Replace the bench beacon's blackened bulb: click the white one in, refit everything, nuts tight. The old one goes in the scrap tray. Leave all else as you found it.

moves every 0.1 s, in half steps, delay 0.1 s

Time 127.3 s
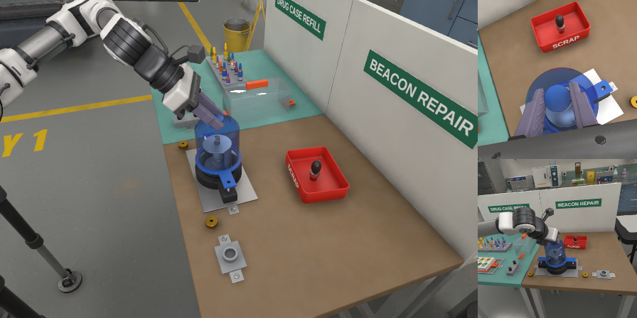C542 R490594384568574502504500400031e401562457

R500508500
R500506500
hold
hold
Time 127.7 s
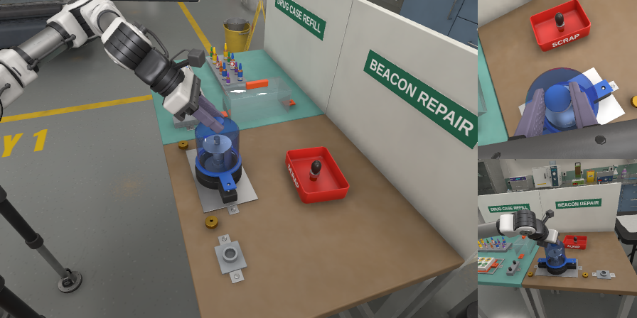C542 R490595384568574502504500400031e401563457

R500500500
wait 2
R498508500
R498516500
R500518500
R500516500500500500523
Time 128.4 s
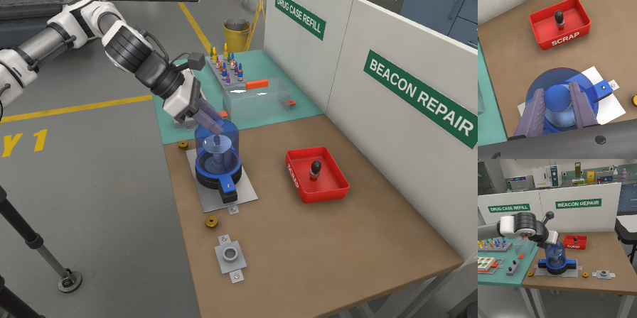C542 R490597384568574502504500400031e401564457

R500510500
R500504500
hold
hold
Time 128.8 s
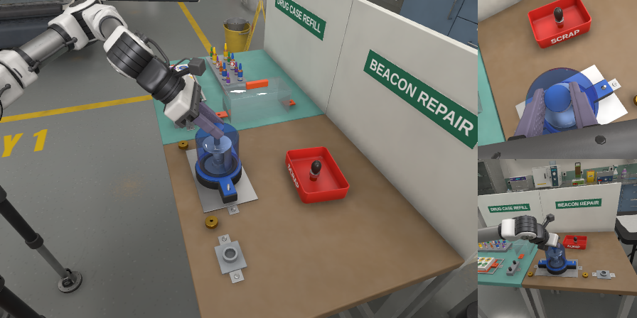C542 R490599384568574502504500400031e401565458

hold
hold
hold
R488482500
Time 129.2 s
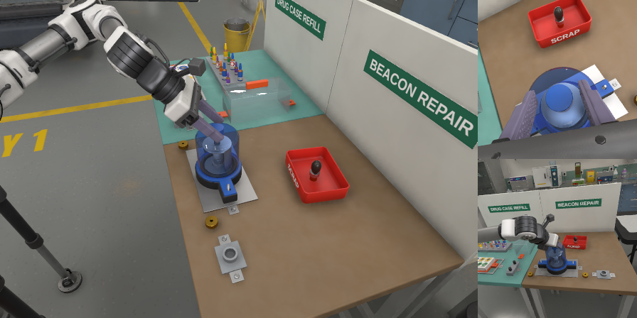C542 R490599384568574502504500400054e401565458

R477464495500500502492
R476458470499496510500
R482466441497490520500
R494486416498488526500
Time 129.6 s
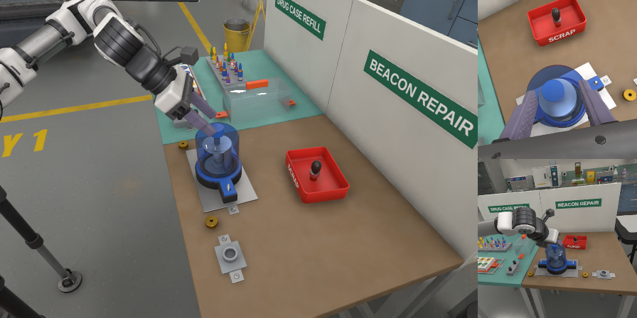C542 R485593380564577503506499400048e401561456

R503502408498486530500
R509512404496486532500
R509516404496484532500
R506524414496484532500
